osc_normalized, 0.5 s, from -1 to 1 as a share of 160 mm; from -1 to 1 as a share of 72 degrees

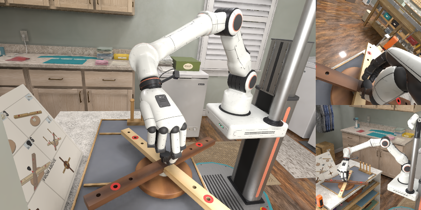R 549 428 101, -1 -1 -100, -33 94 -1, 22, tips 21 43 176, 34 85 178, 8 89 178, -14 57 88, -30 56 79. Camera 672 879 448, -17 -91 -39, -98 16 6

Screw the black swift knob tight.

[-0.001, 0.016, 0.004, 0.007, -0.002, -0.529, 0.89, 0.007, 0.008, -0.007, 0.000, -0.008, -0.002, 0.003, -0.008, -0.001, -0.005, 0.007, -0.030, -0.005, 0.006, -0.015]
